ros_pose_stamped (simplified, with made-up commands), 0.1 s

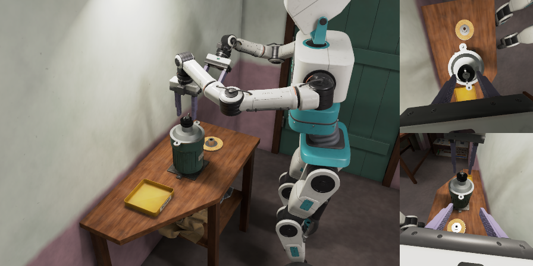R 522 -112 308, 29 68 -67, 92 -39 0, 82. L 569 103 295, 0 0 -100, -96 28 0, 62. Base. Camera 204 1543 1252, 17 -80 -58, -98 -20 -1
right_pose: {position: {x: 0.5217, y: -0.1118, z: 0.3078}, orientation: {x: -0.761, y: -0.505, z: -0.340, w: 0.224}}
right_gripper: {position: 0.0820}
left_pose: {position: {x: 0.5694, y: 0.1033, z: 0.2953}, orientation: {x: 0.601, y: -0.799, z: 0.000, w: 0.001}}
left_gripper: {position: 0.0622}
base: {forward: 0.0000, left: 0.0000, turn_left: 0.000}

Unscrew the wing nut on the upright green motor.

right_pose: {position: {x: 0.5217, y: -0.1118, z: 0.3079}, orientation: {x: -0.761, y: -0.505, z: -0.340, w: 0.224}}
left_pose: {position: {x: 0.5695, y: 0.1031, z: 0.2839}, orientation: {x: 0.602, y: -0.799, z: 0.001, w: 0.001}}
base: {forward: -0.0002, left: 0.0000, turn_left: 0.000}
